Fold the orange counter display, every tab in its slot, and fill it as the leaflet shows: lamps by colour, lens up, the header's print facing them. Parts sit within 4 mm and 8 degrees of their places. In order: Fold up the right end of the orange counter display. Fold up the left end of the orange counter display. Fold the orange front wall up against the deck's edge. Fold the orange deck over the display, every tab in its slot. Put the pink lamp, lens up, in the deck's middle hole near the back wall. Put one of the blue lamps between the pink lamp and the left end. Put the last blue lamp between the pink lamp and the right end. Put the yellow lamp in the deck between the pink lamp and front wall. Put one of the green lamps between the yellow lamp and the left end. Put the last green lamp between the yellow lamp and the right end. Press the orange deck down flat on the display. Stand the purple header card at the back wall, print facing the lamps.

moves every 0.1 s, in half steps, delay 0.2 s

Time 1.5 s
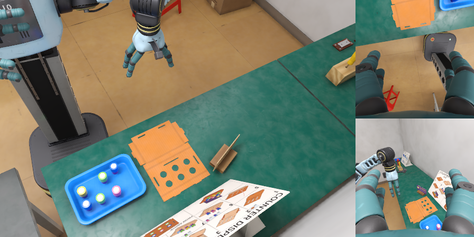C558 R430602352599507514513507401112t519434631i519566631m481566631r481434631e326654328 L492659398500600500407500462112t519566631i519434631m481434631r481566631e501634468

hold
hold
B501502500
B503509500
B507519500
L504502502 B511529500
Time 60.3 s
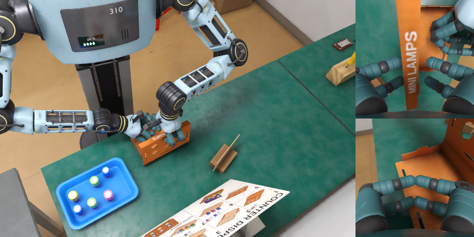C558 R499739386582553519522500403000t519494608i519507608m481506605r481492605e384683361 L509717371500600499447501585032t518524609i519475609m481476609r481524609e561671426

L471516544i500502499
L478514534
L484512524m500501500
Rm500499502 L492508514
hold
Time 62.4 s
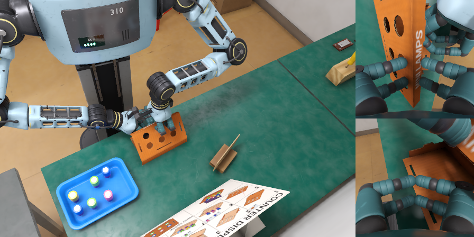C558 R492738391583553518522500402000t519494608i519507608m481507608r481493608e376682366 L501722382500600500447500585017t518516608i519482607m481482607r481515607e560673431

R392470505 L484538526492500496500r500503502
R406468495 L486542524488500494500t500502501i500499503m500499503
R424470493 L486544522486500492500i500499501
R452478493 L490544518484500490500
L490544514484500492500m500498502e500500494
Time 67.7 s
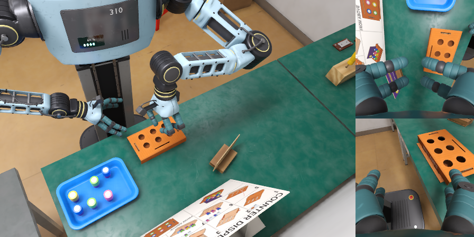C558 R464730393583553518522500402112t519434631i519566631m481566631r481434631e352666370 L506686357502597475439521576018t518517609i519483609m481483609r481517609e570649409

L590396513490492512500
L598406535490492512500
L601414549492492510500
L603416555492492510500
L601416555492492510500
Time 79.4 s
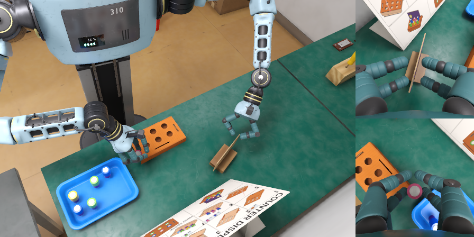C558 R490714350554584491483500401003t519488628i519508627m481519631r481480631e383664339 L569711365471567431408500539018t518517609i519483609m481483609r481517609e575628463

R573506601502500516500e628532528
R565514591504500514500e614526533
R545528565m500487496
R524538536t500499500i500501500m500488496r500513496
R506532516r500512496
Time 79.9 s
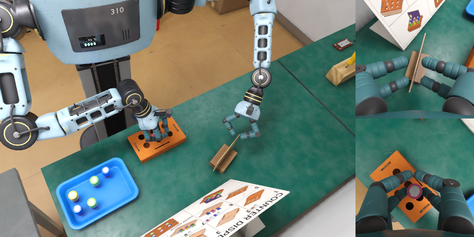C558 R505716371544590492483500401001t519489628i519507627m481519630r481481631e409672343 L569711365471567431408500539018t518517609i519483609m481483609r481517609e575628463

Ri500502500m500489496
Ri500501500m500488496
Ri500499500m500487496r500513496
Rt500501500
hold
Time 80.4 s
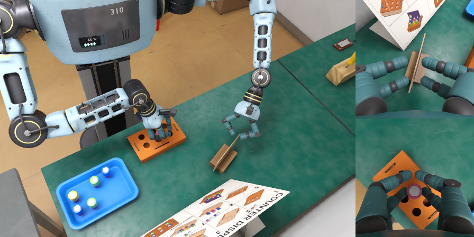C558 R507721374543590493483500401003t519488628i519508627m481519630r481481631e414675347 L569711365471567431408500539018t518517609i519483609m481483609r481517609e575628463

Rr500513495
Rt500499500r500513496
Rt500494503i500510505m500499501r500502501
hold
Ri500509503r500503500
R498500500i500504501m500497500
R500508498m500496499r500504499
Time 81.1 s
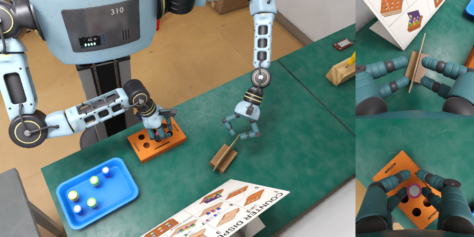C558 R507721374543590493483500401012t519485630i519513630m481519632r481480632e414675347 L569711365471567431408500539018t518517609i519483609m481483609r481517609e575628463

R502518496r500504499
R504520498m500495499r500505499
R504518498498500496500
R500512500496500486500
R492508502494500476500m500495498
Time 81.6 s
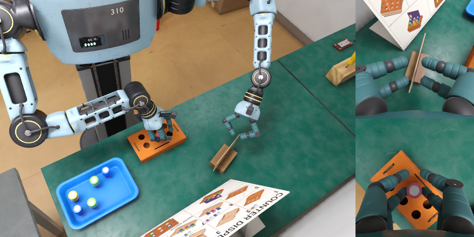C558 R508723373543590493483500401017t519483631i519517631m481519632r481481632e414675347 L569711365471567431408500539018t518517609i519483609m481483609r481517609e575628463

R482506504494500466500r500505498
R478506504494500462500m500494498e430510507
R478510504494500466500r500506498
R482512502494500472500m500494498
R488516502
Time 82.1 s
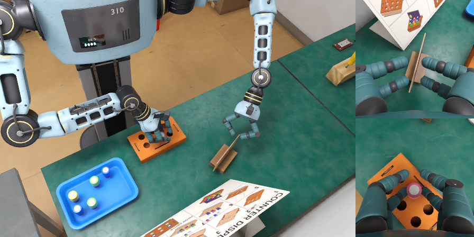C558 R507725373557581490483500402017t519483631i519517631m481518632r481482632e405677348 L569711365471567431408500539018t518517609i519483609m481483609r481517609e575628463

R494518502r500507498
R498512500500500496500m500493498
R498506500
Rm500492497r500508497
hold
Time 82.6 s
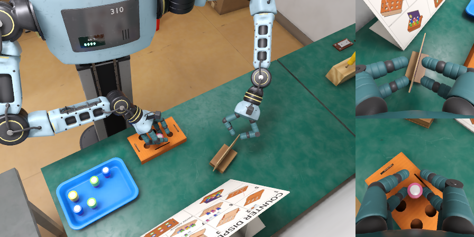C558 R505728373567573488483500401017t519483631i519517631m481519632r481481632e398679351 L569711365471567431408500539018t518517609i519483609m481483609r481517609e575628463

Rm500491497r500509497
Rt500498500i500502500m500492497r500508497
Rt500489500i500512500m500502498r500498498
Rt500489500i500511500m500504498r500496498
Rm500505498r500495498
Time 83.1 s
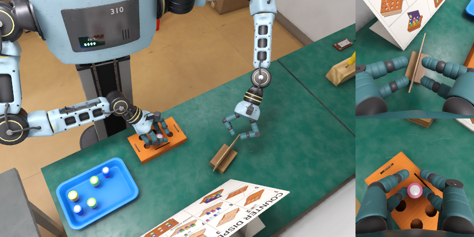C558 R505728373567573488483500402018t519483631i519517631m481520631r481480631e398679351 L569711365471567431408500539018t518517609i519483609m481483609r481517609e575628463

Rm500505500r500495500
Rm500505501r500495501
hold
hold
R498474500t500493500i500507500m500508501r500492501
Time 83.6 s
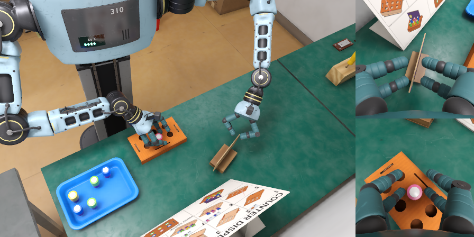C558 R505728373567573488483500402039t519472631i519528631m481526630r481474630e398679351 L569711365471567431408500539018t518517609i519483609m481483609r481517609e575628463

R500450496500498500500
R510438472500494500500e510472464
R521446444500488500500i500503500e513456448
R515462412500482500500r500498500e501440438
R499476392500478500500m500501500e481428436
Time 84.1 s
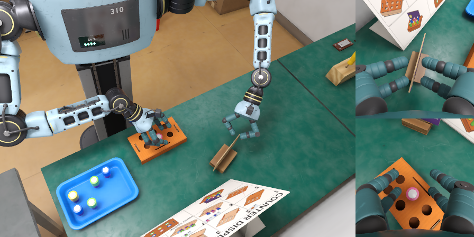C558 R506721371567573490485500401052t519465631i519534631m481534631r481466631e398677348 L569711365471567431408500539018t518517609i519483609m481483609r481517609e575628463

R469484386500476500500e455420439
R443486387500476498500e437416447
R421488397500478498500e423414459
R407488405500478498500
R397490417500480500500
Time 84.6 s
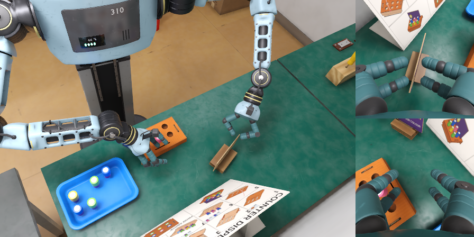C558 R503717350568573500501500400053t519465631i519535631m481535631r481465631e393663336 L569711365471567431408500539018t518517609i519483609m481483609r481517609e575628463

R389490429500480500500
R381492458500480500500
R376492486500480500500
R378496518502482500500
R388502537502484500500
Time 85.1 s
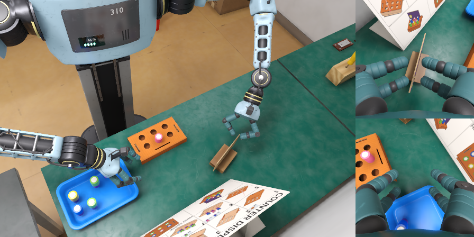C558 R481715335568573510515499401053t519465631i519535631m481535631r481465631e375646333 L569711365471567431408500539018t518517609i519483609m481483609r481517609e575628463

R416520537502488502500
R448536527
R474534516
R490522508
R494508504500498500500
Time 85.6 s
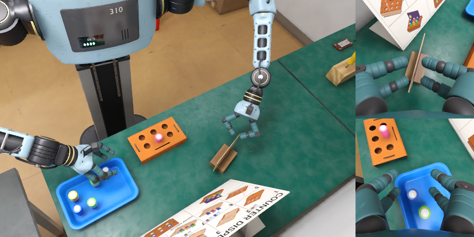C558 R462718340566573516524500403053t519465631i519535631m481535631r481465631e360641341 L569711365471567431408500539018t518517609i519483609m481483609r481517609e575628463

R496502504e504496496
hold
hold
hold
hold
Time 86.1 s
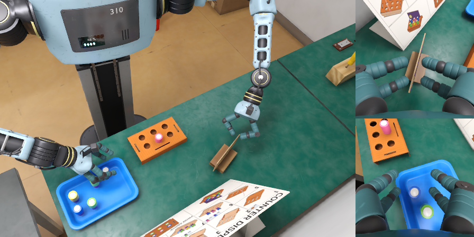C558 R461720340566573517524500403053t519465631i519535631m481535631r481465631e360641341 L569711365471567431408500539018t518517609i519483609m481483609r481517609e575628463

R498516502t500512500i500488500m500488500r500512500
R498534502
R498544502t500512500i500488500m500488500r500512500
R498542500t500503499i500497499m500497499r500503499
R498530502t500505499i500493498m500492498r500508498
R496518502t500505500i500495500m500495500r500505500
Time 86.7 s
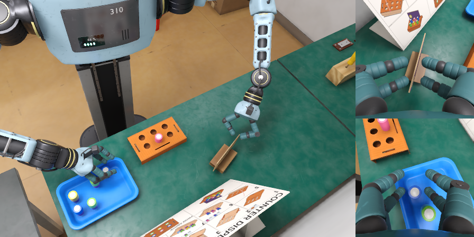C558 R461724340566573517525500403031t519477631i519524631m481524631r481475631e361643340 L569711365471567431408500539018t518517609i519483609m481483609r481517609e575628463

Rt500504500i500496500
Rt500502501i500497501m500502501r500498501
Rt500501499i500497499m500495498r500505498
R500500500t500505498i500492497m500489496r500511496
Rt500507497i500489496m500485495r500515495
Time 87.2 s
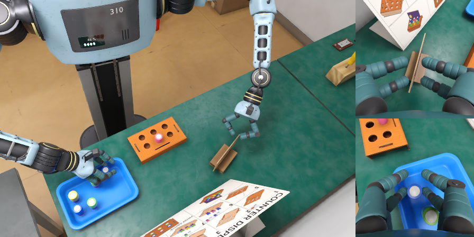C558 R461728340566573517525500403020t519482631i519518631m481521632r481479632e362645340 L569711365471567431408500539018t518517609i519483609m481483609r481517609e575628463

Ri500491496m500486495r500514495
hold
Ri500498499
hold
hold
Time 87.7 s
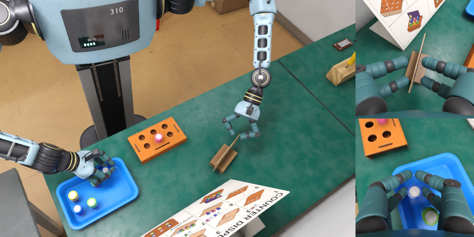C558 R461728340566573517524500403002t519489628i519507626m481519631r481480631e362645340 L569711365471567431408500539018t518517609i519483609m481483609r481517609e575628463

R498470502
R500440504
R512418512500502502500
R530416524500502504500
R557440545500506510500
R583468561498508512500
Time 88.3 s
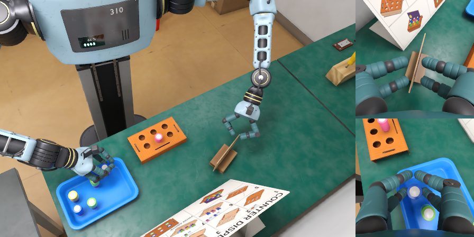C558 R462721341566573516524500403002t519489628i519507626m481519631r481480631e360642341 L569711365471567431408500539018t518517609i519483609m481483609r481517609e575628463

R599488571498510514500e595546455
R605496575496512514500e613556459
R607496579496514514500e626562468
R607498581496514514500i500501500e638562480
R607498581498514514500e648558492
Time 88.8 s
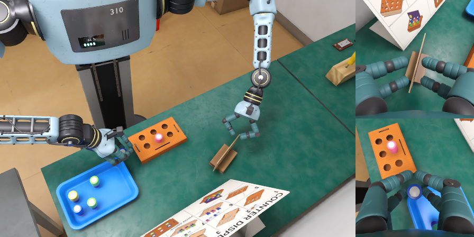C558 R478714352560579513520501402001t519489628i519507626m481519631r481481631e373647334 L569711365471567432408500539018t518517609i519483609m481483609r481517609e575628463

R607500579498512514500t500499500e654550504
R605500581498512514500e656542518
R605500581498512514500t500499500i500499500e656534530
R601504579498512516500t500501500e649526544
R591512573498510514500t500501500e633522554
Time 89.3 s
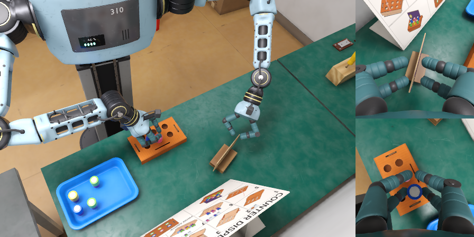C558 R501714368551586506510501401003t519489628i519508626m481519631r481481631e404658332 L569711365471567431408500539018t518517609i519483609m481483609r481517609e575628463

R563528553498506510500e591518547
R534542532e550518535
R510536514
R500522504i500501500
Rt500499500
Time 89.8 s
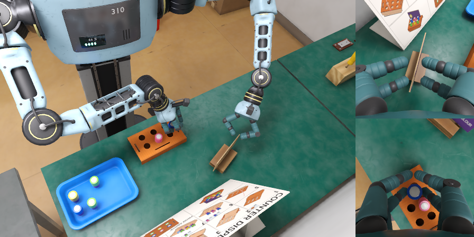C558 R518718381544590502504500400001t519489628i519507626m481519631r481480631e428663341 L569711365471567431408500539018t518517609i519483609m481483609r481517609e575628463

Rm500487496r500513496
hold
Rm500487495r500513495
Rt500501500i500499500
hold
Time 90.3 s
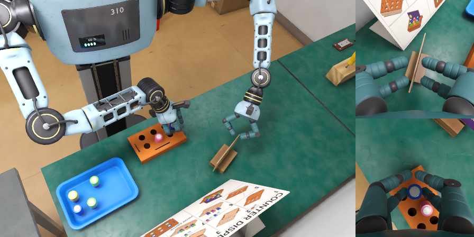C558 R518721382544590502504500400003t519488628i519508626m481519631r481480631e428664342 L569711365471567431408500539018t518517609i519483609m481483609r481517609e575628463

R498504500
R500512498
R504520498
R506520500
R504516500500500492500
R498510500500502484500i500501500
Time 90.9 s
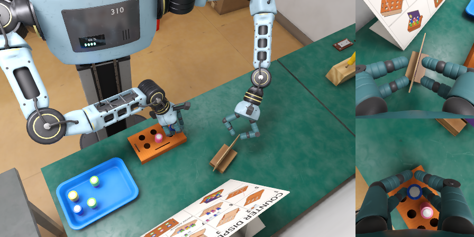C558 R519723381544590502504500400001t519489628i519507626m481519630r481480630e428664343 L569711365471567431408500539018t518517609i519483609m481483609r481517609e575628463

R488508498500502472500m500487496r500513496
R480506500500500464500t500499500
R476508500502500462500
R478510500502500466500e436524501
R484514500502500474500i500499500m500487495
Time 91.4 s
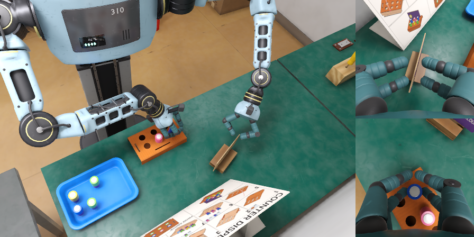C558 R518725381557582502504500400002t519489628i519508626m481519631r481480631e422668343 L569711365471567431408500539018t518517609i519483609m481483609r481517609e575628463

R490518500t500501500
R494516500
Rr500514495
hold
hold
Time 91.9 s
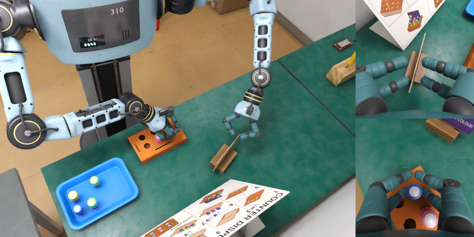C558 R516728381568573503504500400001t519489628i519507626m481519630r481480631e413672344 L569711365471567431408500539018t518517609i519483609m481483609r481517609e575628463

R498500500t500499500i500501501m500488496r500513496
hold
Rr500512496
Rt500496501i500505501m500493497r500508497
Rt500489503i500514503m500502500r500499500
Rt500485503i500519504m500508501r500493501
Rt500487502i500516503m500509501r500492501
